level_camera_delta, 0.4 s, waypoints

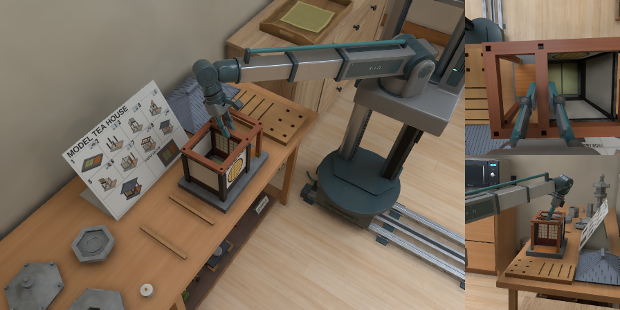R -19 979 893, 30 93 -20, -55 0 -83, 19. Base. Camera 1182, 0 78 63, 100 0 0

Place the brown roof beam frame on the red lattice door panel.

R500516500500500500481 B500500500
